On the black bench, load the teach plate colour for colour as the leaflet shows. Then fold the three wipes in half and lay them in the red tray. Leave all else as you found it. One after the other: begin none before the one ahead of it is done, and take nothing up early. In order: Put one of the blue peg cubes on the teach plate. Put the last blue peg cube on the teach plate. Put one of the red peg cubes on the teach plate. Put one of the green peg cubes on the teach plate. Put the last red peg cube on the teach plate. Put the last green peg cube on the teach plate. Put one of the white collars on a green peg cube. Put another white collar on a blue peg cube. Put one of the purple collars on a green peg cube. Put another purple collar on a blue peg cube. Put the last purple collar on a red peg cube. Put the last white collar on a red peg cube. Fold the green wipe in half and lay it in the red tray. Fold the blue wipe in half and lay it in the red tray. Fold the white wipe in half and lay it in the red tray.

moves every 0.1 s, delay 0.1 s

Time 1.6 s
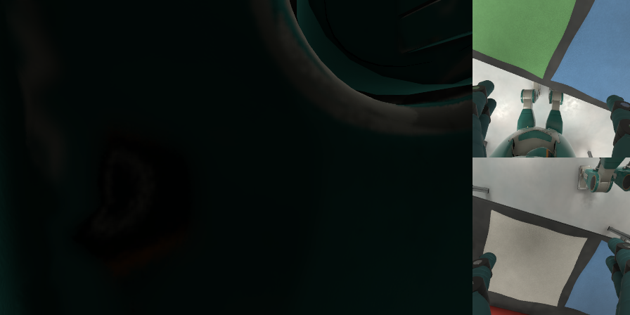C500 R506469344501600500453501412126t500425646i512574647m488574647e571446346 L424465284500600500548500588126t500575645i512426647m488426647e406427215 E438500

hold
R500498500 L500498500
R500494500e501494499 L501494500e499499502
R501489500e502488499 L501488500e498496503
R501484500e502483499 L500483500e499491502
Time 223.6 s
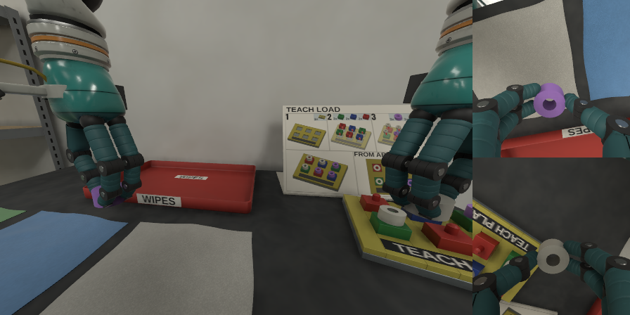C515 R552526294501600500404501474026t500478645i512522646m488522646e613447255 L452526303499600500409499542026t500522645i512480646m488477646e385451275 E505515

B499464478
B499465479
B499466481
B499469482
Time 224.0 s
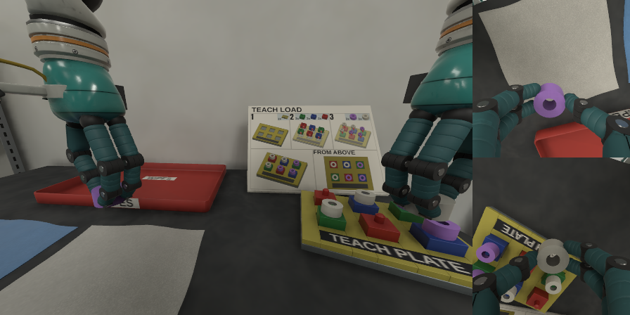C515 R552526294501600500404501474026t500478645i512522646m488522646e613447255 L452526303499600500409499542026t500522645i512480646m488477646e385451275 E505515

B499471483
B499473484
B500476486
B500479487
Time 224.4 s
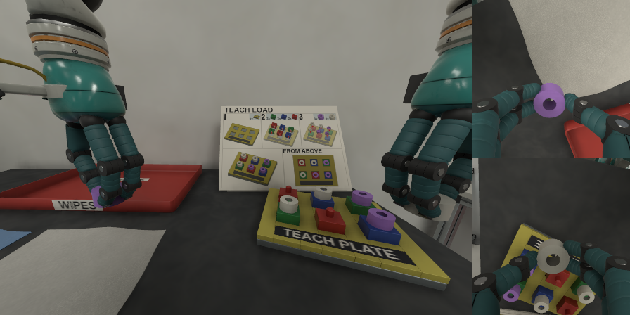C515 R552526294501600500404501474026t500478645i512522646m488522646e613447255 L452526303499600500409499542026t500522645i512480646m488477646e385451275 E505515

B500482489
B500485492
B500489494
B499492495
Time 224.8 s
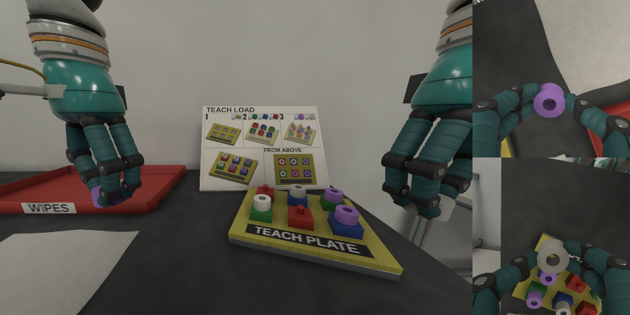C515 R552526294501600500404501474026t500478645i512522646m488522646e612447255 L452526303499600500409499542026t500522645i512480646m488477646e385451275 E505515

B499495497
hold
hold
hold
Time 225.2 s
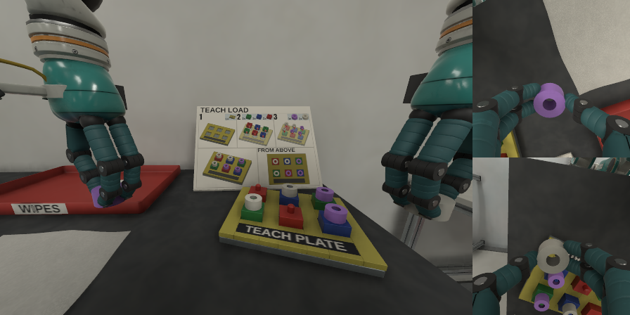C515 R552526294501600500404501474026t500478645i512522646m488522646e612447255 L452525303499600500409499542026t500522645i512480646m488477646e385451275 E505515

R495501507500501500500m500487496
R490502514500503500500
R483503521500505500500
R479504527500505500500
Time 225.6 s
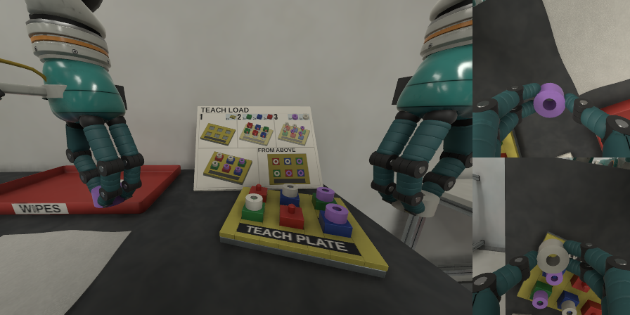C515 R550526296501600500403501475026t500478645i512522646m488522646e610447258 L452526303499600500409499542026t500522645i512480646m488477646e385451275 E505515

R477505530500506500500
R477505530500506501500
R477504529500506501500
R477504529500506500500
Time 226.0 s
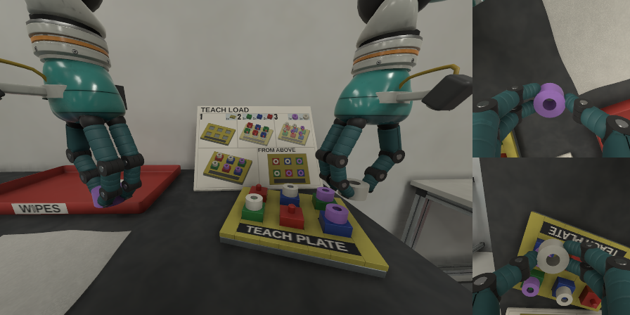C515 R540528309501600500401501484026t500478645i512522646m488522646e600450268 L452526303499600500409499542026t500522645i512480646m488477646e385451275 E505515

R477504530501506500500
R477505530501506501500
R477505529500506501500
R477505529500506500500
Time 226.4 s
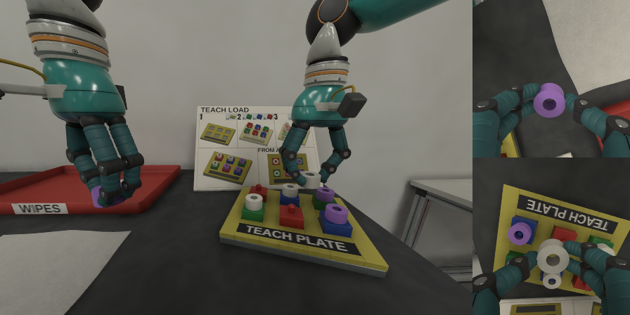C515 R530530322500600500400500493026t500478645i512522646m488522646e587454277 L452526303499600500409499542026t500522645i512480646m488477646e385451275 E505515

R478504530501506500500
R477505530501506500500
R477505529500506500500
R478506529500506500500
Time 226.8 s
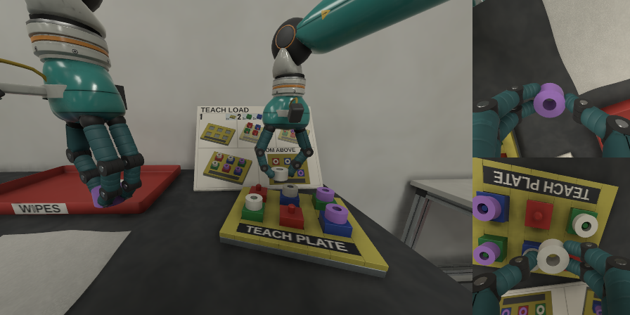C515 R519532335500600500400500503026t500478645i512522646m488522646e572459284 L452526303499600500409499542026t500522645i512480646m488477646e385451275 E505515

R482511524501505500500
R487517518501503500500
R494518510
R498515503
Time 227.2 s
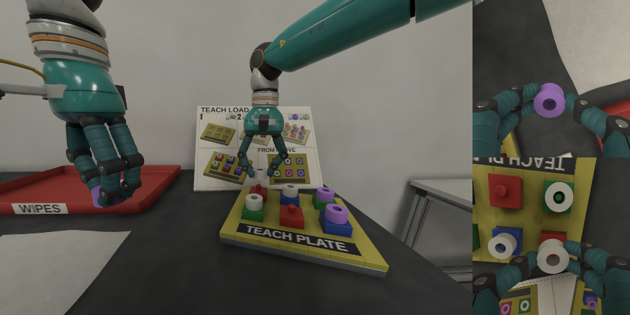C515 R511537346500600499400500510026t500478645i512522646m488522646e556466287 L452526303499600500409499542026t500522645i512480646m488477646e385451275 E505515

R501508500
hold
hold
hold
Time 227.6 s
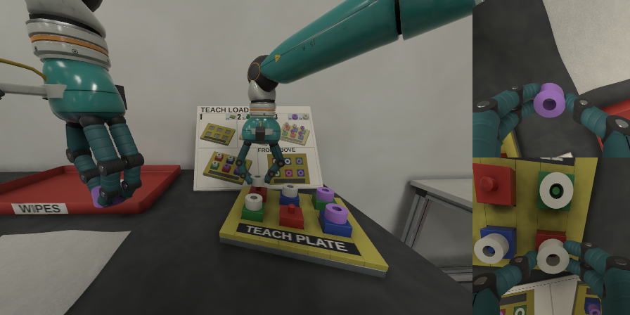C515 R511541346500600500400500510026t500478645i512522646m488522646e555469287 L452525303499600500409499542026t500522645i512480646m488477646e385451275 E505515

R501501503
R503501505
R502502503
R501503501
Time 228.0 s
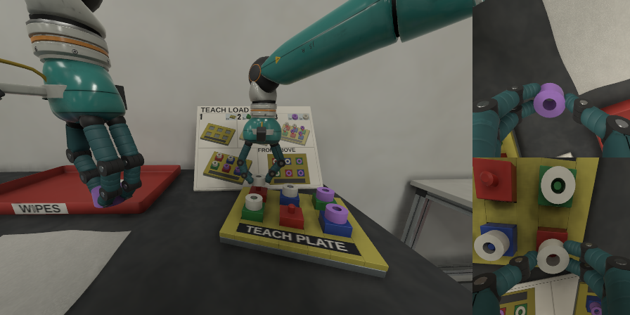C515 R512541348500600500400500510026t500478645i512522646m488522646e554469287 L452526303499600500409499542026t500522645i512480646m488477646e385451275 E505515

R500504500
R500504500
R500504500
R500504500
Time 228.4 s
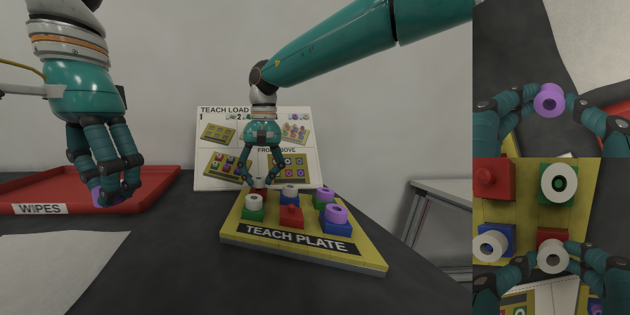C515 R512543348500600500400500510026t500478645i512522646m488522646e554470287 L452526303499600500409499542026t500522645i512480646m488477646e385451275 E505515

R500505500
R500505500
R500504500
R500503500
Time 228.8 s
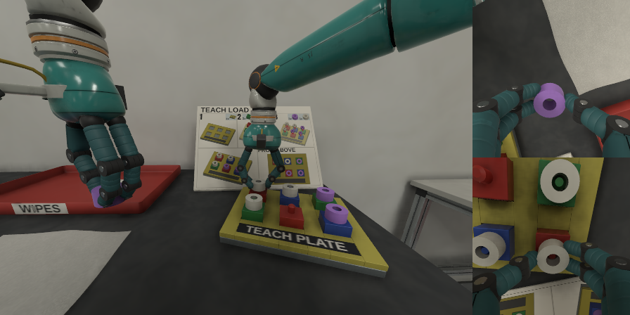C515 R512545348500600500400500510026t500478645i512522646m488522646e553472287 L452526303499600500409499542026t500522645i512480646m488477646e385451275 E505515

R500503500
R500503500
R500502500
hold
hold
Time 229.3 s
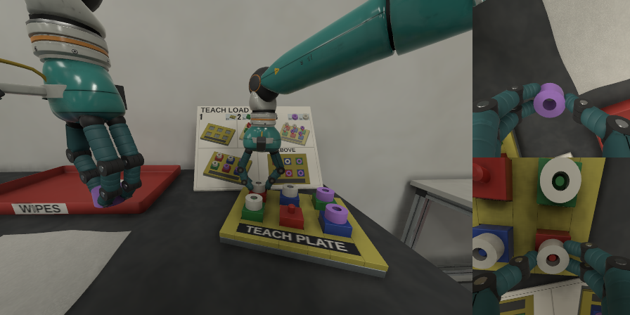C515 R512546348500600500400500510026t500478645i512522646m488522646e553472287 L452526303499600500409499542026t500522645i512480646m488477646e385451275 E505515

Rt500508497i500493498m500493498
Rt500501500i500500501m500500501
Rt500499500i500502500m500502500
Rt500498500i500503500m500503500
Rt500497500i500504500m500504500
Rt500494500i500506500m500506500
Rt500494500
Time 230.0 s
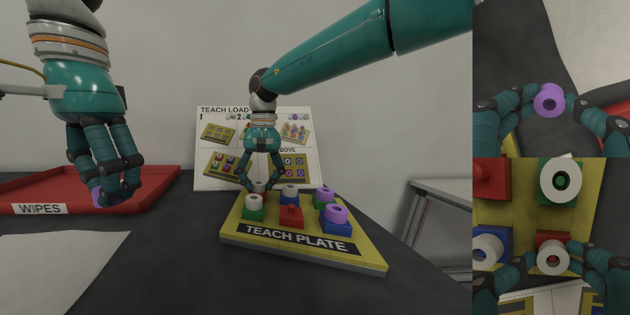C515 R512546348500600500400500510032t500475645i512525647m488525646e553473287 L452526303499600500409499542026t500522645i512480646m488477646e385451275 E505515

hold
R500500500
hold
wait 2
R500491500
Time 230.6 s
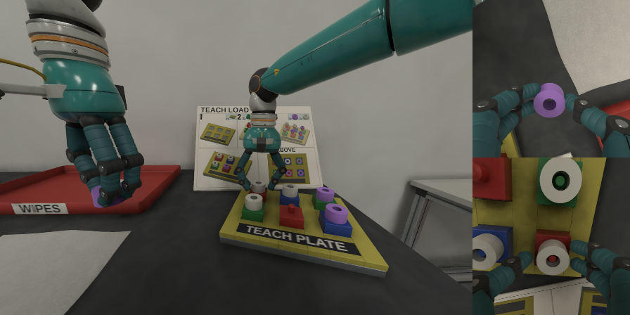C515 R512546348500600500400500510043t500469645i512530647m488530646e553473287 L452526303499600500409499542026t500522645i512480646m488477646e385451275 E505515

R500480500
R501467499
R503462496
R511466489500498500500
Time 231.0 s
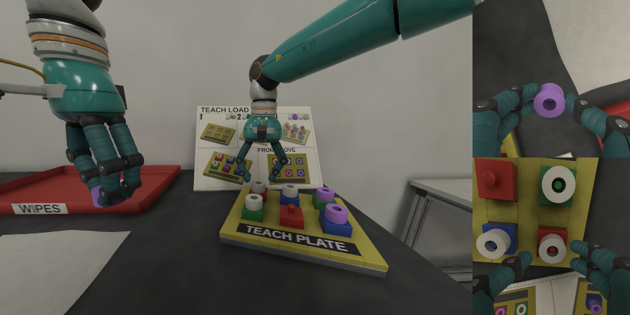C515 R512538348500600500400500510043t500469645i512530647m488530646e555468287 L452526303499600500409499542026t500522645i512480646m488477646e385451275 E505515

R520477479500496500500
R528488473500496500500
R531495471500495500500
R531499470499495500500
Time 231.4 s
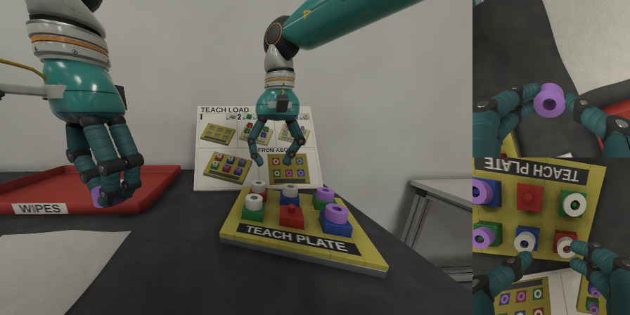C515 R520527340500600501400500506043t500469645i512530647m488530646e569458284 L452526303500600500409499542026t500522645i512480646m488477646e385451275 E505515

R531499469499495500500e541487482
R531499469499495500500
R531499469499495500500
R532499470500494500500
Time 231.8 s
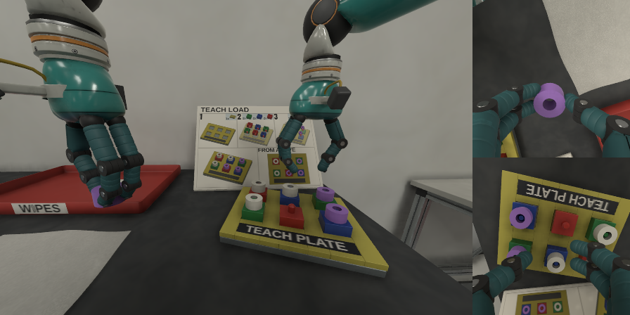C515 R534527326500600501400500498043t500469645i512530647m488530646e588452276 L452525303500600500409500542026t500522645i512480646m488477646e385451275 E505515

R532499470500494500500
R531499470499495500500
R531499470499495500500
R531499470500495500500
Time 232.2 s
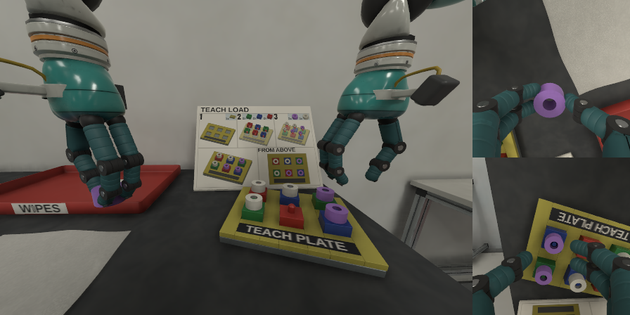C515 R548526313500600501401500489043t500469645i512530647m488530646e604450265 L452525303500600500409499542026t500522645i512480646m488477646e385451275 E505515

R532499469500495499500
R532499469499495499500
R531499470499495500500
R528499473500495500500
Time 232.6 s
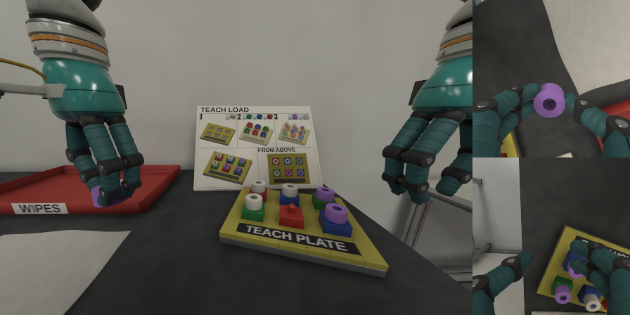C515 R560526301500600501402500483043t500469645i512530647m488530646e617449251 L452525303500600500409500542026t500522645i512480646m488477646e385451275 E505515

R525499476500496500500e515496468
R520500481499497499500e511497475
R514500487499498499500
R507501493
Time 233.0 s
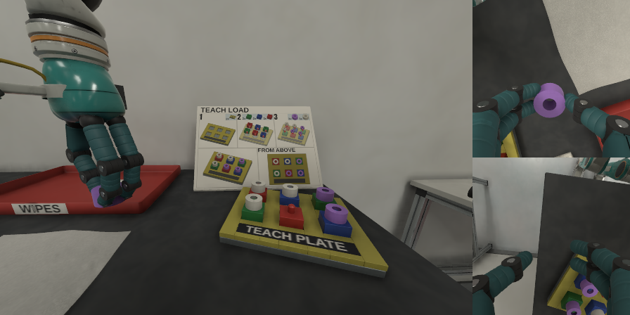C515 R572525289500600501403500476043t500469645i512530647m488530646e624449237 L452525303499600500409499542026t500522645i512480646m488477646e385451275 E505515

R502500498500499500500
hold
hold
L508500502
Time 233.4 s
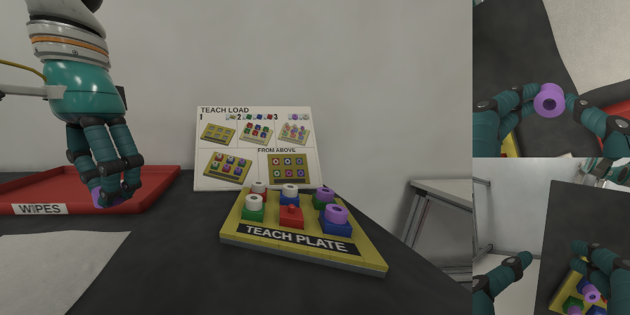C515 R574526287500600500403500474043t500469645i512530647m488530646e625449234 L452526303499600500409499542026t500522645i512480646m488477646e385451275 E505515

L516501505
L526502508
L533503510
L536503510
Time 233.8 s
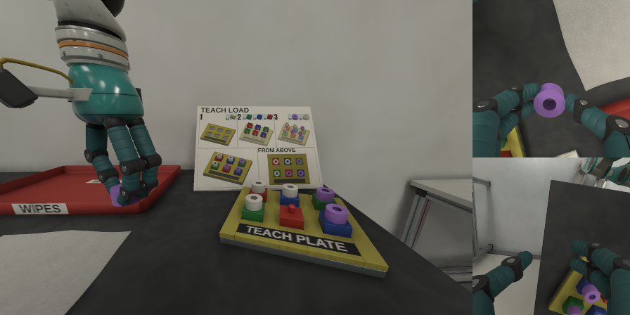C515 R574526287500600500403500474043t500469645i512530647m488530646e625449234 L459526305499600500409499542026t500522645i512480646m488477646e391452280 E505515

L535503510
L535502511501499500500
L535502511
L536503511
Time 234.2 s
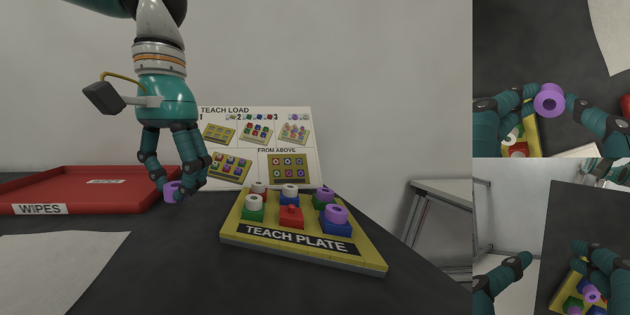C515 R574526287500600500403500474043t500469645i512530647m488530646e625449234 L474527309499600500409499541026t500522645i512480646m488477646e405454288 E505515

L536503510e534502511
L535503510e535502509
L535503510
L535503511
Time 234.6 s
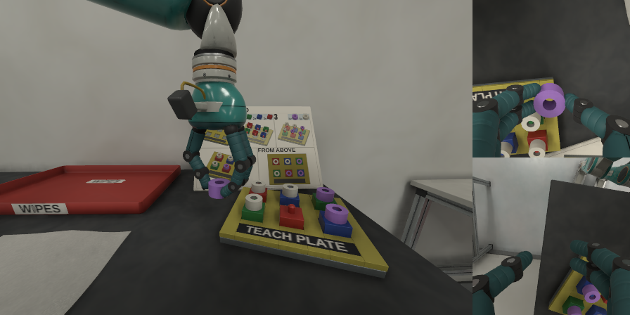C515 R574526287500600500403500474043t500469645i512530647m488530646e625449234 L490529314499600500409499541026t500522645i512480646m488477646e421455293 E505515

R500500500 L535502511
L536502511501499499500
L536503511
L536503511
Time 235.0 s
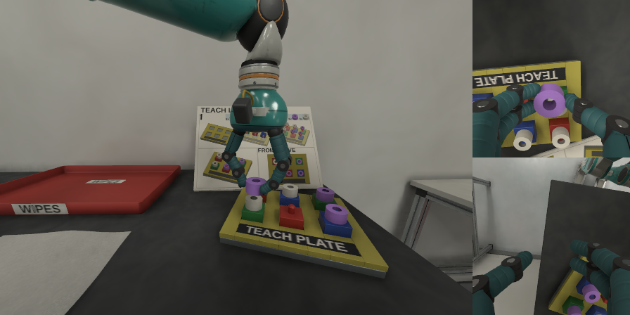C515 R574526287500600500403500474043t500469645i512530647m488530646e625449234 L504530318499600500409499541026t500522645i512480646m488477646e437458296 E505515

L534504510
L528509508
L521515506
L511517504
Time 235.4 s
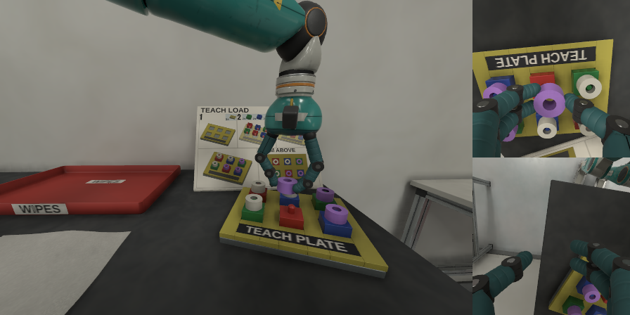C515 R574526287500600500403500474043t500469645i512530647m488530646e625449234 L520532323500600500408500540026t500522645i512480646m488477646e453463295 E505515

L503514501
L500508500
hold
hold
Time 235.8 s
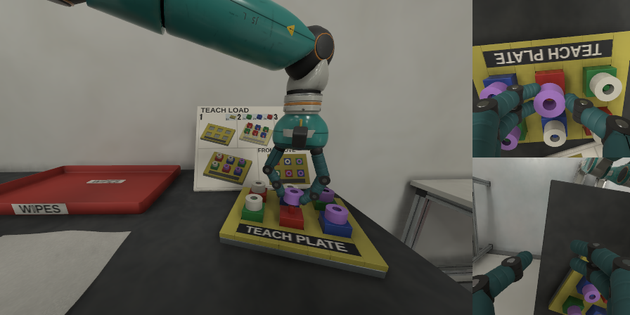C515 R574526287500600500403500474043t500469645i512530647m488530646e625449234 L523538324500600500408500540026t500522645i512480646m488477646e457467294 E505515

L499502500
L499505499
L500506499
L500505500
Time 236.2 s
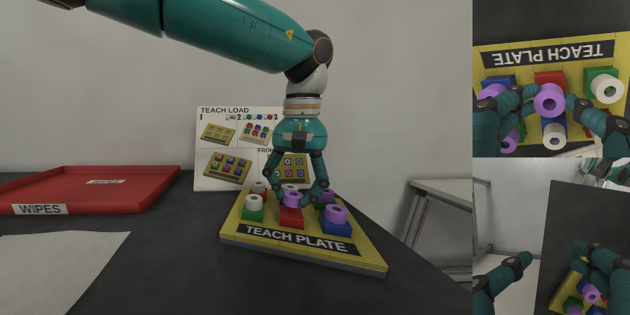C515 R574526287500600500403500474043t500469645i512530647m488530646e625449234 L523540324500600500408500540026t500522645i512480646m488477646e456467294 E505515

L500504500
L500504500
L500504500
L500504500
